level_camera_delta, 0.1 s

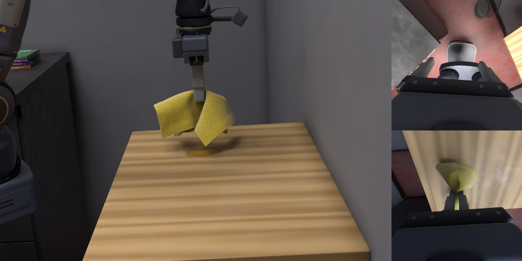R -11 291 1202, 0 100 0, -1 0 -100, 9. L -402 91 1526, 0 100 0, 69 0 -72, 110. Camera 1221, -2 29 96, 100 6 0

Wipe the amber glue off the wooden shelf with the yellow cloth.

R500527500500500500496 L500500500
